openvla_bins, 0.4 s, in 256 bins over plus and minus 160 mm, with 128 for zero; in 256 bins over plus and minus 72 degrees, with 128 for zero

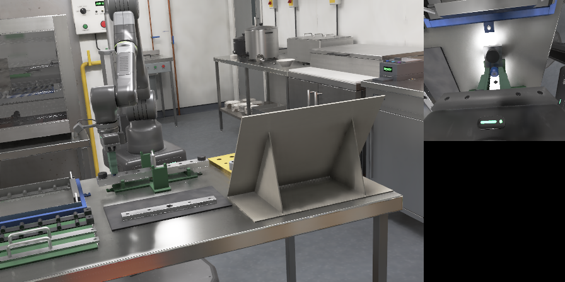R -306 87 1523, 8 96 26, -33 -22 92, 18. Base. Camera 524, -8 -96 -26

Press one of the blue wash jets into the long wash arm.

129 135 130 128 128 128 0 128 128 128
